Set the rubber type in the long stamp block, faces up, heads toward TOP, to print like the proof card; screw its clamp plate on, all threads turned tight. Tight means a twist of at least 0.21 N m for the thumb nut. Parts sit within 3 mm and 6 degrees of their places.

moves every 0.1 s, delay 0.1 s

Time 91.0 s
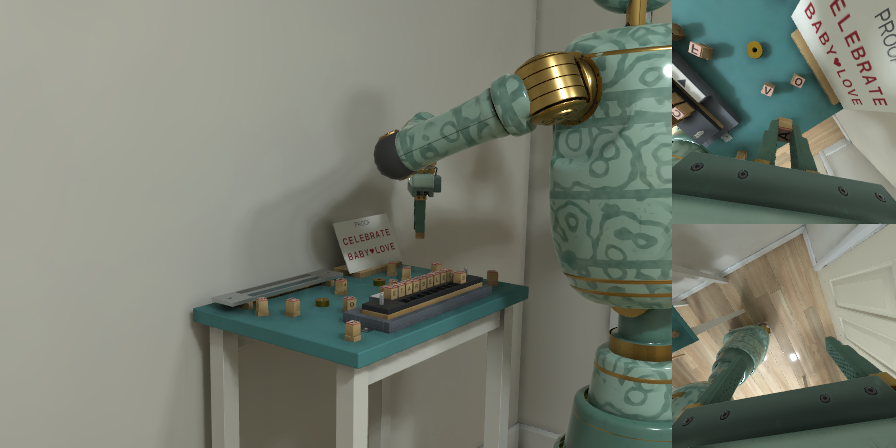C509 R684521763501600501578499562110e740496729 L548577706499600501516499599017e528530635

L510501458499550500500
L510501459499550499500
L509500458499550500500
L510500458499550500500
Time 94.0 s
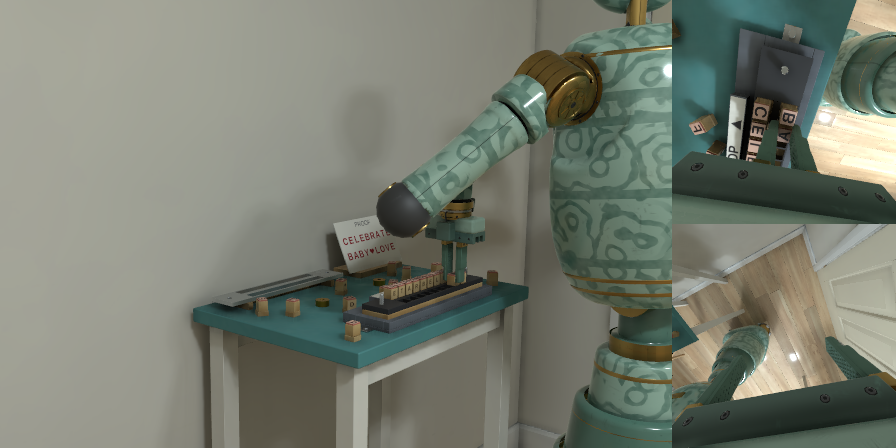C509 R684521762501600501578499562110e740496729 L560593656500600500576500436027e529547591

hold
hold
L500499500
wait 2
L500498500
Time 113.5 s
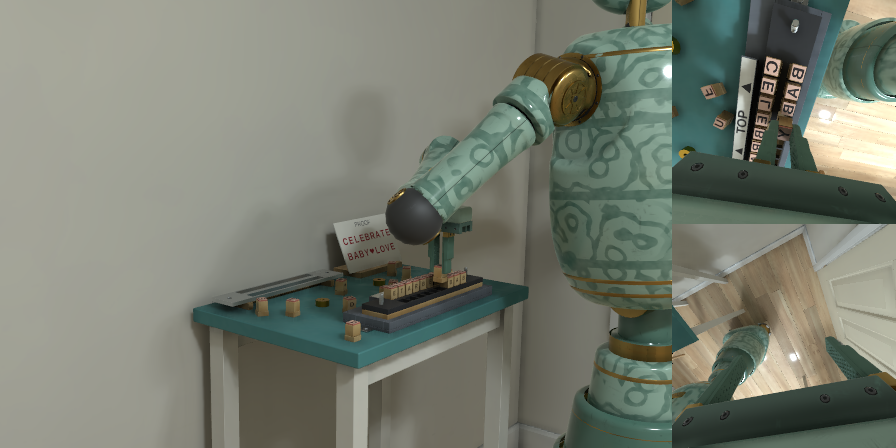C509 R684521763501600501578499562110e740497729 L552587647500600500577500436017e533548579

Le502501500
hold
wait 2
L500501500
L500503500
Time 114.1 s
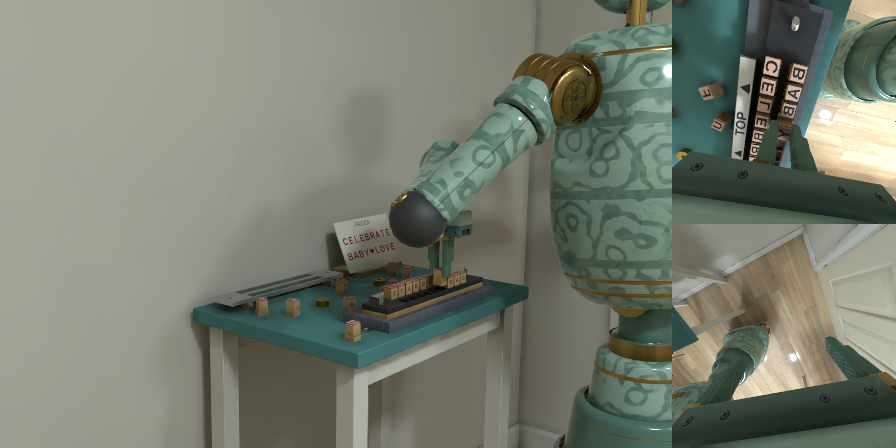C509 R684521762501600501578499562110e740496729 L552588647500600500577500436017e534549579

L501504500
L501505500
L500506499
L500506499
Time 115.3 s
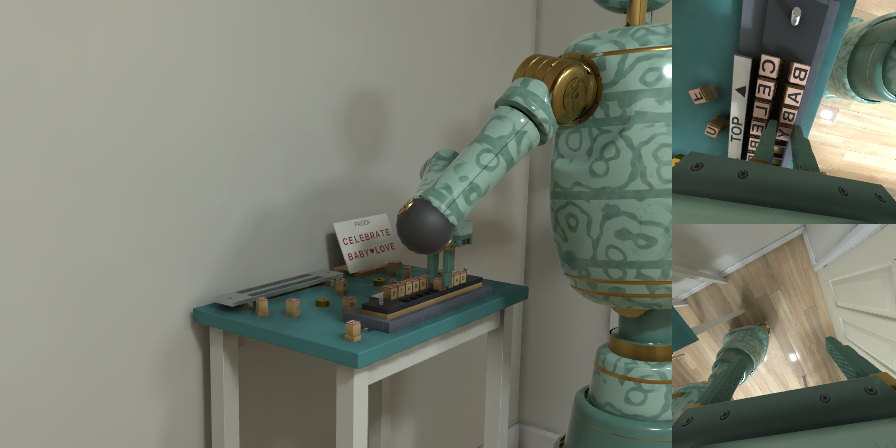C509 R684521762501600501578499562110e740496729 L552592647499600500576501435021e537551578

hold
L500491499
L500481500500499500500
L496475502500491500500
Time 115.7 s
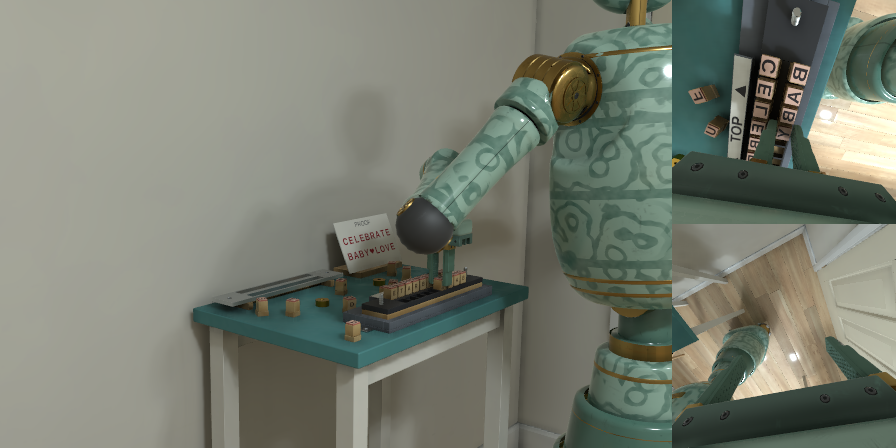C509 R684521762501600501578499562110e740496729 L552590647499600500576500435021e534549578

L491474504500481500509
L484483507500468500500e486486508
L479493510500457500500e491491507
L477500512500452499500e493493507
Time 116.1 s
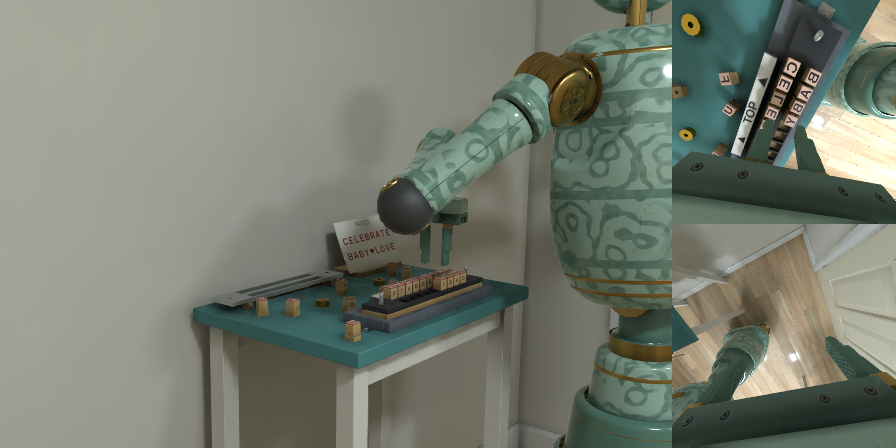C509 R684521762501600501578499562110e740497729 L548582649499600500590501457030e529543581

L476500512500450500500e493492507
L476500512500450500500e494493507
L475499512500450500500e494494507
L476500512500450500500
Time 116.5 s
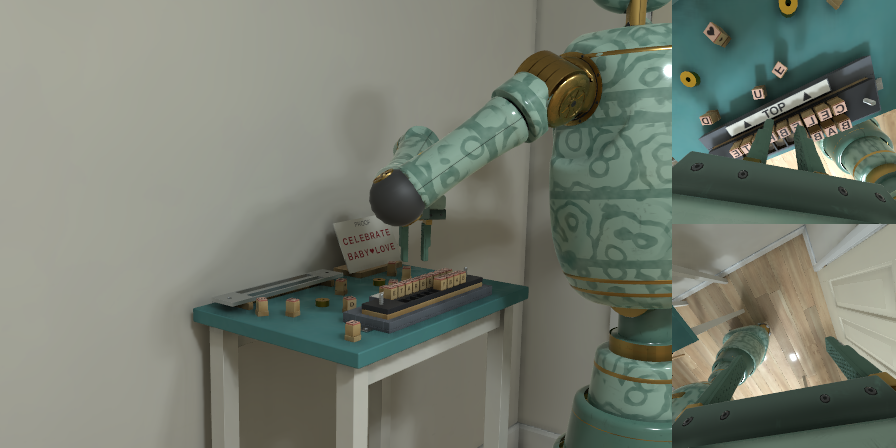C509 R684521762501600501578499562110e740496729 L538582654500600499596500527030e526540584

L476500512500450501500
L476500512500451501500
L476499512501451501500e496496509
L476499512501450500500e497497510
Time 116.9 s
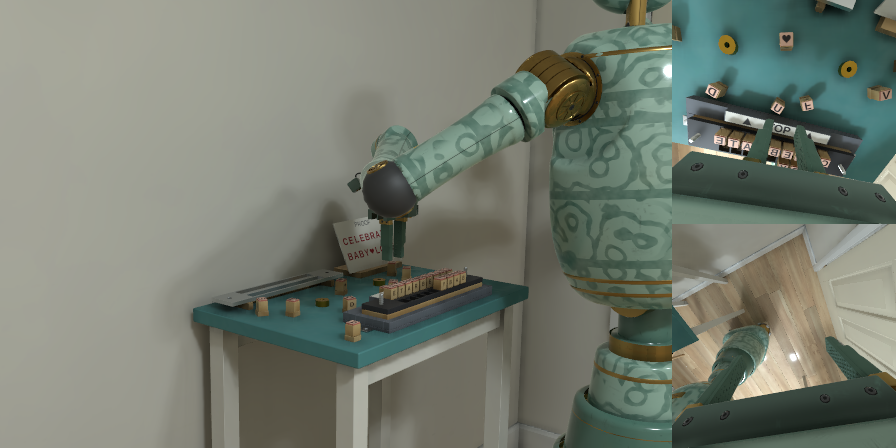C509 R684521763501600501578499562110e740497729 L528582659500600499555501584030e523537588

L476499512500450500500e497497511
L476499512500451501500
L476500512500450501500
L476500512500450500500
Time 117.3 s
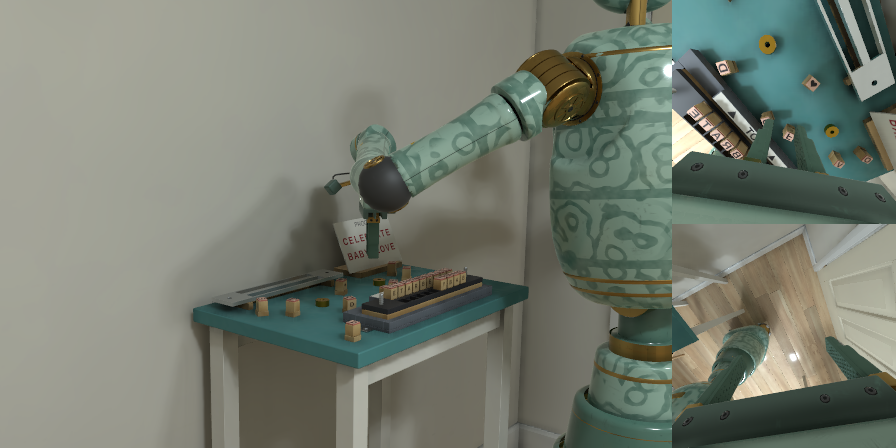C509 R684521762501600501578499562110e740496729 L516582665500600500477500597030e521535594

L476500512500451500500
L476504511500452501500
L479509510500456501500
L485519507501469501500e505510509
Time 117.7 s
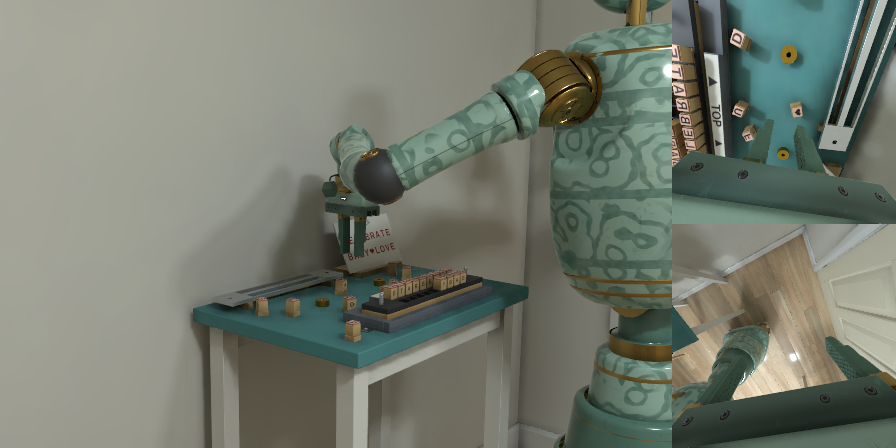C509 R684521763501600501578499562110e740496729 L507583670500600499420500560030e520534600

L492525504501483501500
L498522501500494500500
L499513500
L500506499
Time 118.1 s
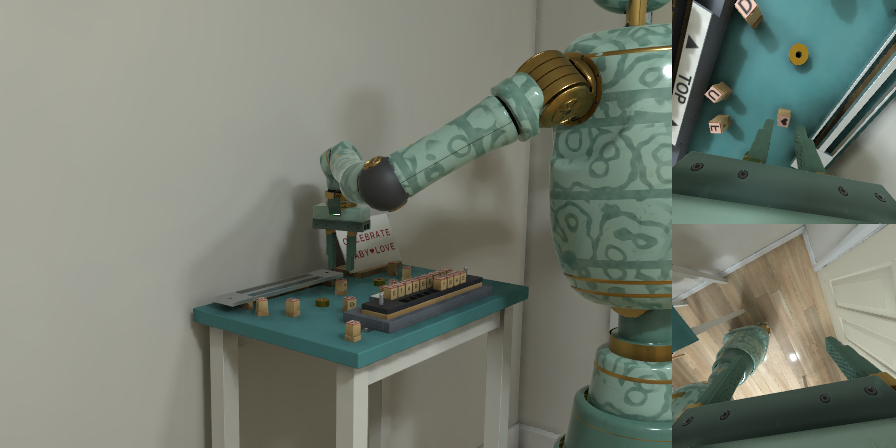C509 R684521762501600501578499562110e740497729 L503591671500600499408500540030e522538602

hold
hold
hold
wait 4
L501505500
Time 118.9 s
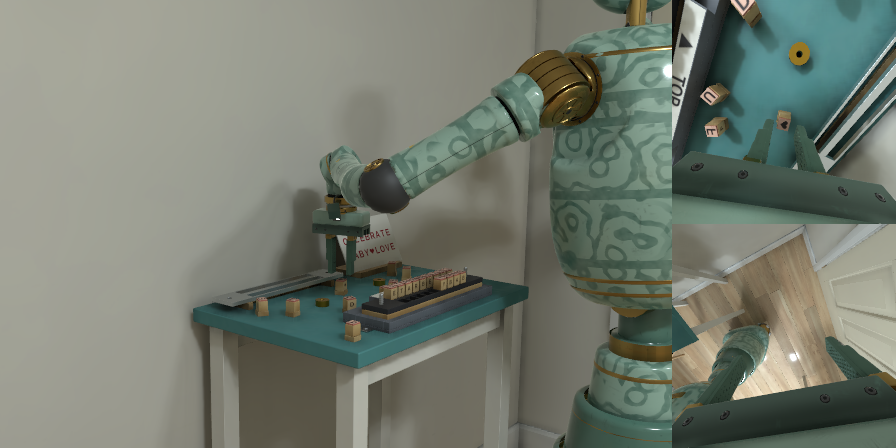C509 R684521762501600501578499562110e740497729 L503592671500600500408500540030e523538601

L501510499
L501513499
L501511500501499500500
L501508500
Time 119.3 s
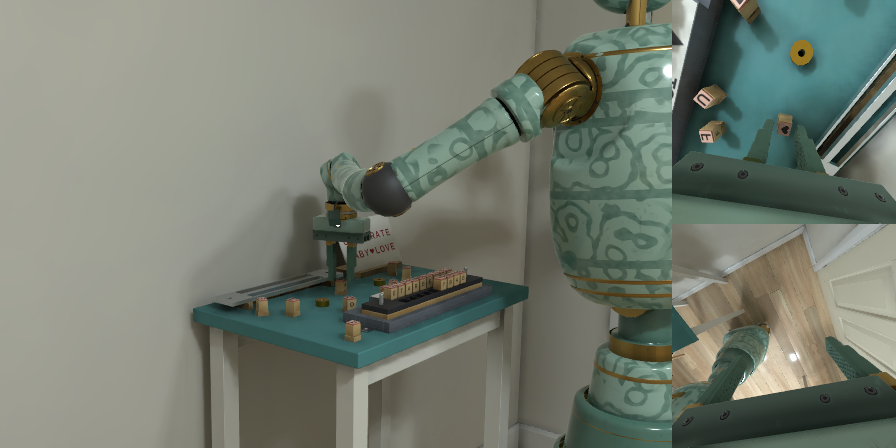C509 R684521762501600501578499562110e740497729 L504597671500600500408500540030e524540601

L500505500
hold
hold
hold
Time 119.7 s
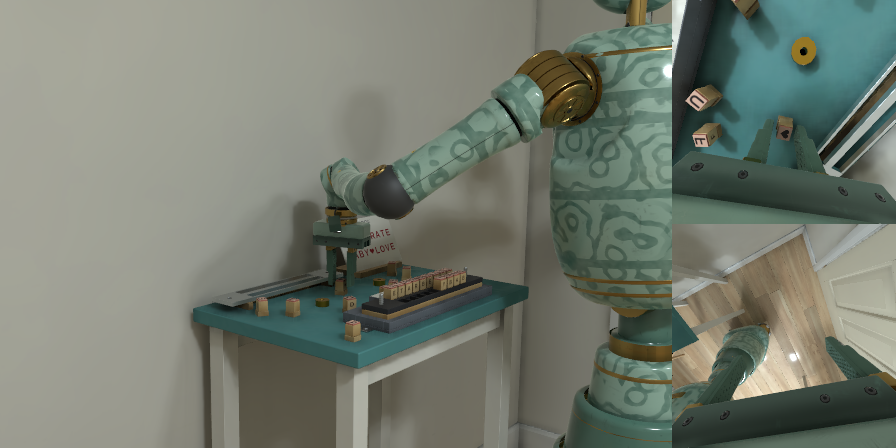C509 R684521763501600501578499562110e740497729 L504599671500600500408500539030e524541601

L501499500500500500470
hold
hold
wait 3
L500491499
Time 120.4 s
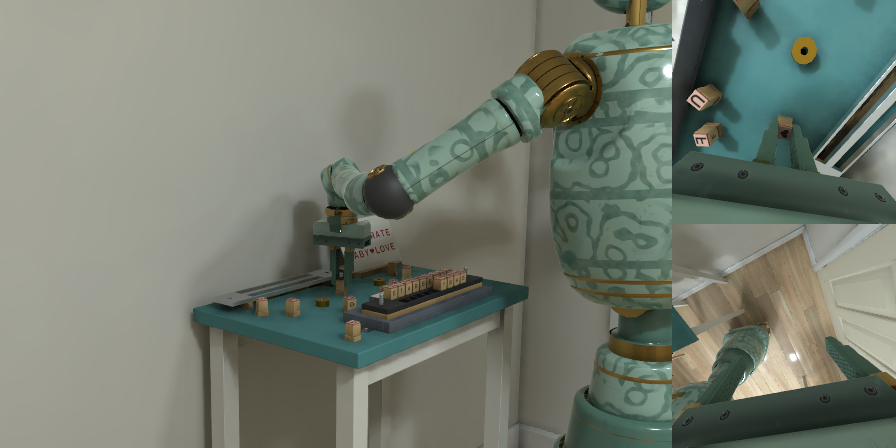C509 R684521762501600501578499562110e740497729 L504598671500600500408500539017e524541601

L501479499
L504462497500501500500
L511452492500502500500
L526456483500505500500
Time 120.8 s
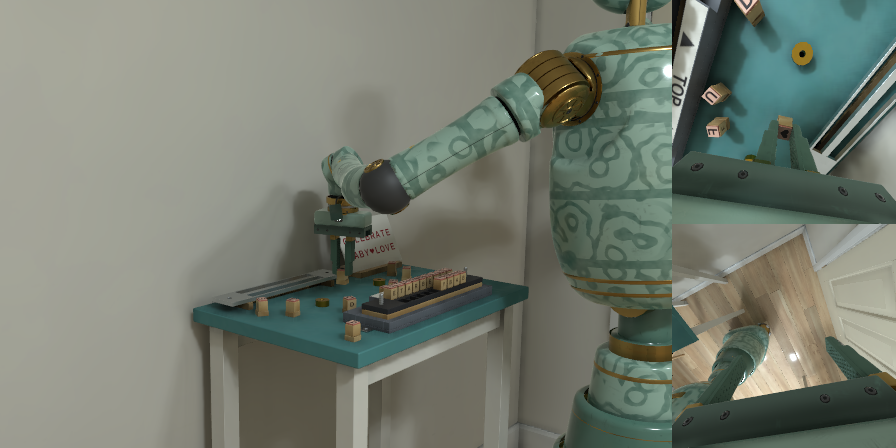C509 R684521763501600501578499562110e740497729 L505588670499600501408499540017e520535598

L541470473499508499500
L550485467499510499500
L553495465499510499500e502493468
L554500464499510499500e504496471
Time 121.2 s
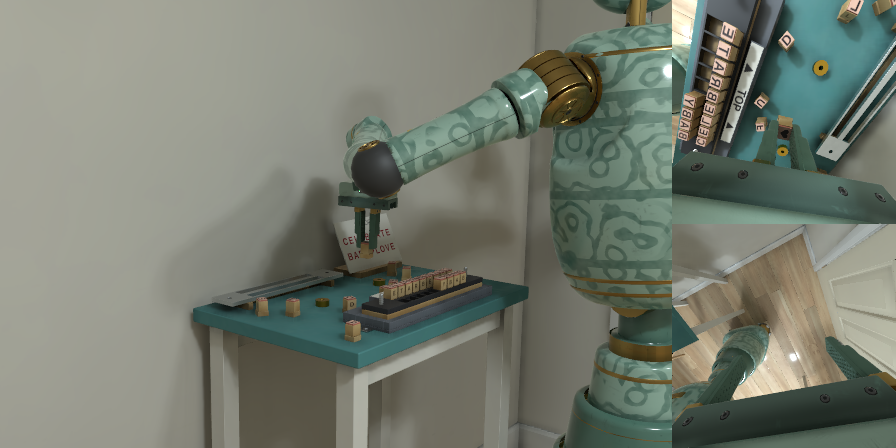C509 R684521762501600501578499562110e740496729 L521577660498600501413498550017e519529586

L554501464499510499500
L550504467499510499500
L544508472499509499500
L529517482
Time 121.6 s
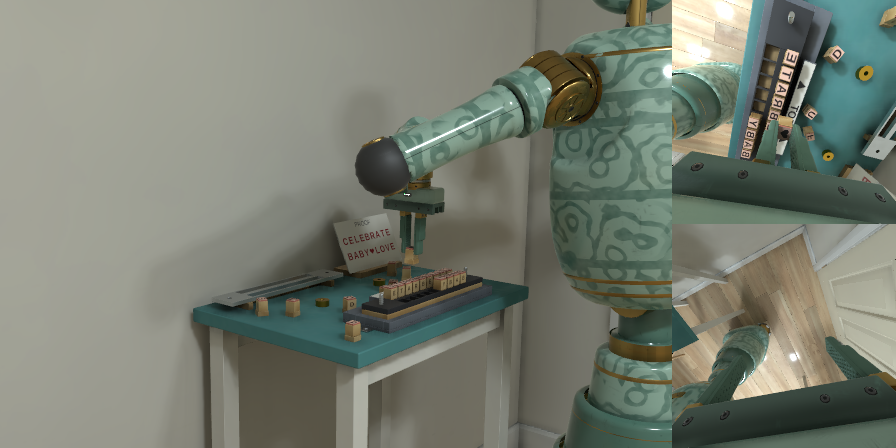C509 R684521762501600501578499562110e740497729 L540577647498600500420498560017e520528578

L513524491500502499500
L504522497500501499500
L501514499
L500506500
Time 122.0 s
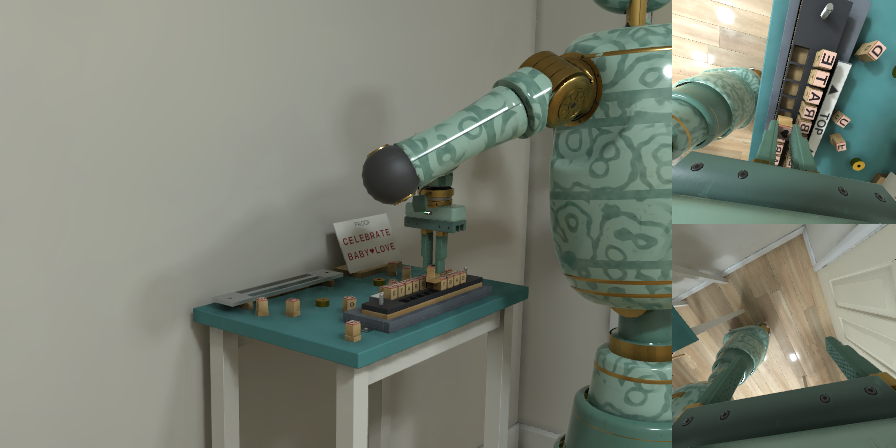C509 R684521762501600501578499562110e740497729 L548586642499600500424500565017e523531574

hold
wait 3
L500500500
L500503500
L500505500
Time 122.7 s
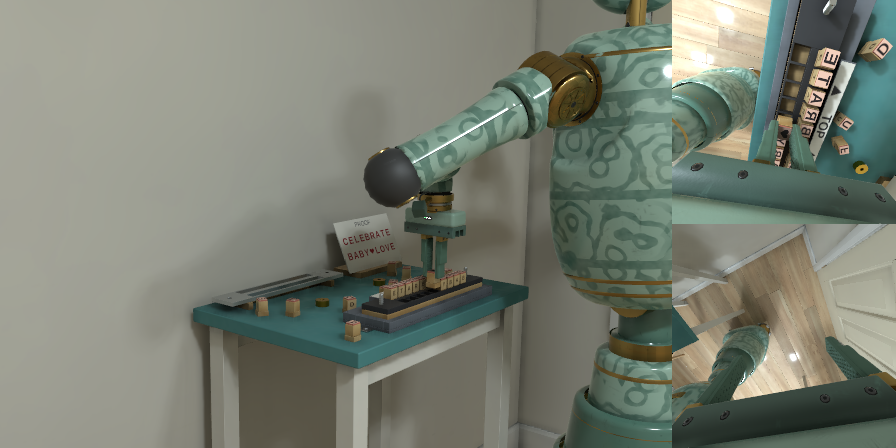C509 R684521762501600501578499562110e740497729 L548587642499600500424499565017e523532574

L500505499
L500505499
L501506500
L501506500
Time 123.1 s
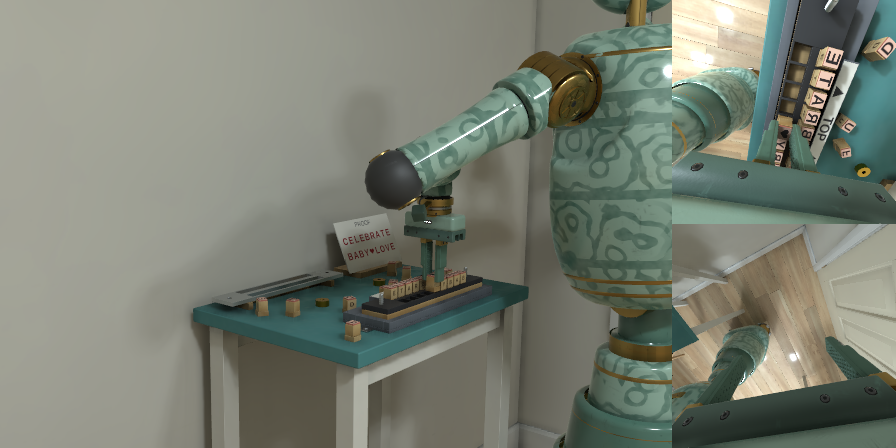C509 R684521762501600501578499562110e740497729 L548590642499600500424500565017e524533574

L500505500
L500503500
L500501499500500500510
L500500499500500500504
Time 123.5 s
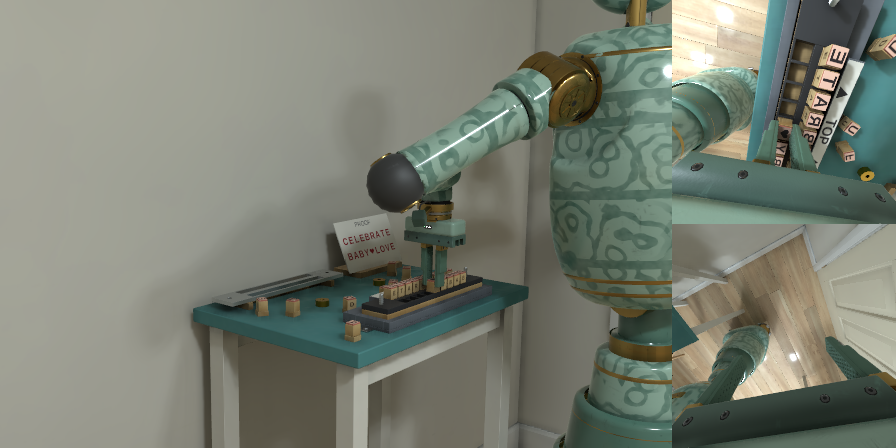C509 R684521762501600501578499562110e740497729 L548592642499600500424500565017e524534574

hold
hold
L500500500
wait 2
L500491500
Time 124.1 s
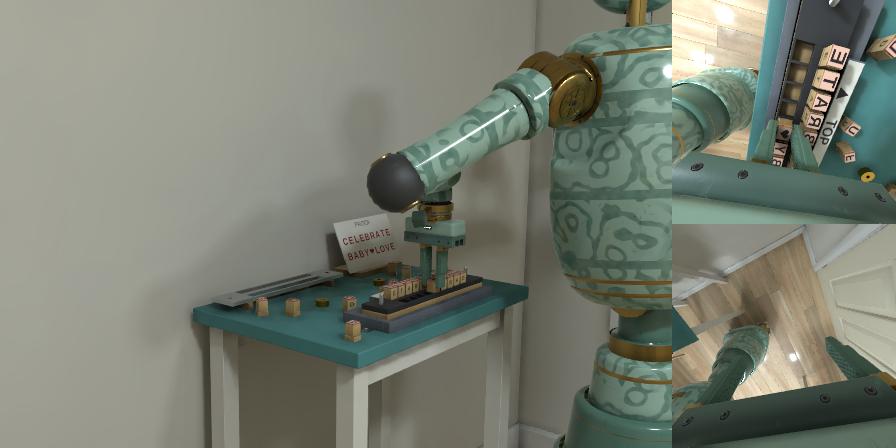C509 R684521762501600501578499562110e740497729 L548592642499600500424500565021e524534574

L499482500500499500500
L492476498500494500500
L483476496500488500509
L468483494500478500500
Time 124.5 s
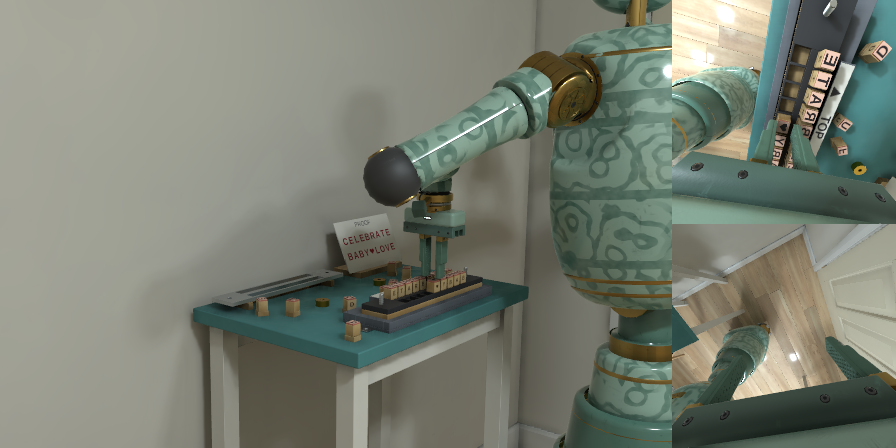C509 R684521763501600501578499562110e740497729 L545585642499600500420499560022e522528573

L457493493500469500500
L451499491500464500500
L450500490500463500500
L450500491500464500500
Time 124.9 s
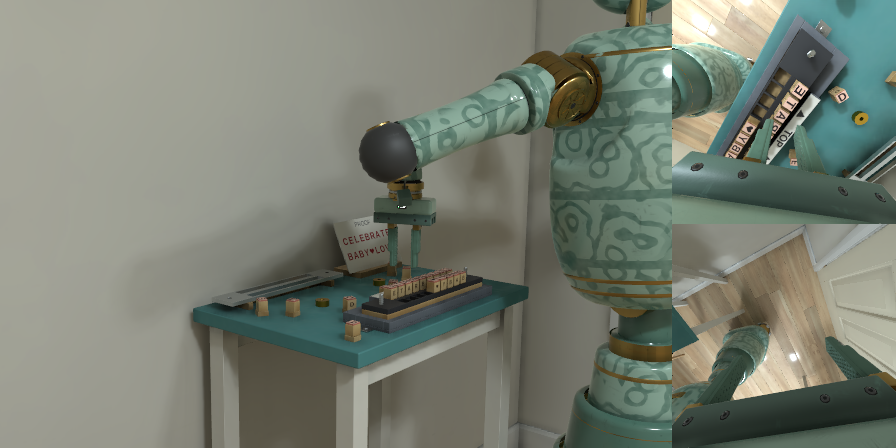C509 R684521762501600501578499562110e740497729 L528582639500600500402500520030e521518567

L449500491500464500500
L449500491500464501500
L450499491500464501500
L450499491500464501500
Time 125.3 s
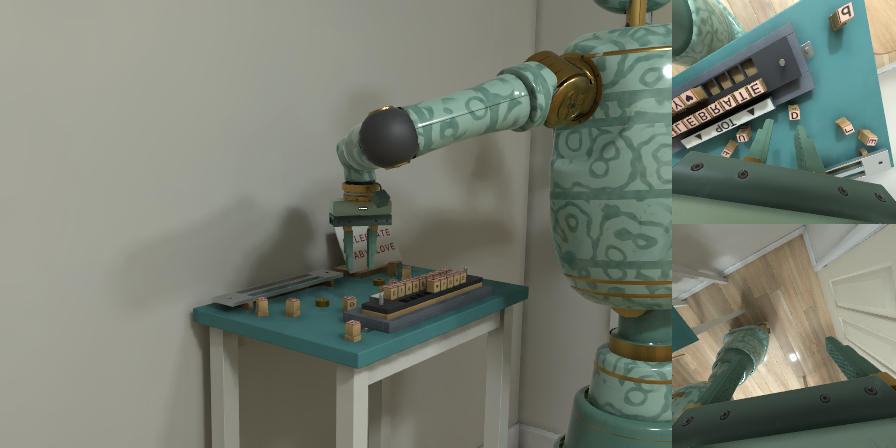C509 R684521762501600501578499562110e740497729 L509582636500600500403500474030e521515565

L450500491500464501500
L453506492500466500500
L458512493500470500500
L471520495500479501500e500517512
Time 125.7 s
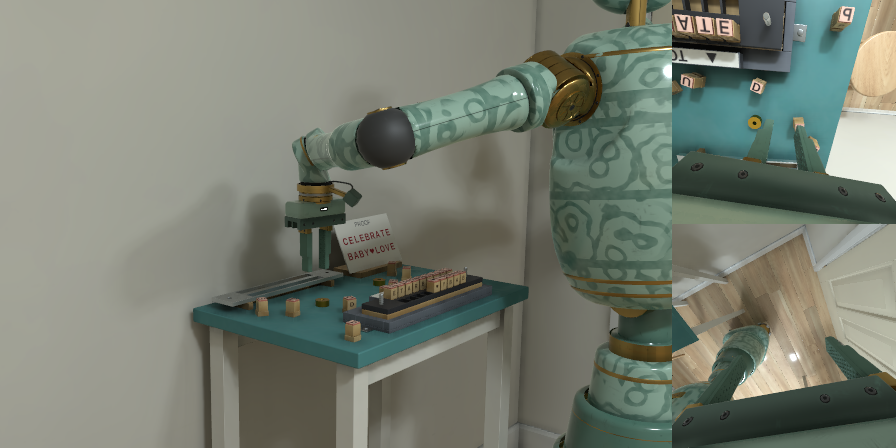C509 R684521762501600501578499562110e740497729 L489582632500600500429500430030e520516568

L485524498500489501500
L496521499
L500513500
L501506500
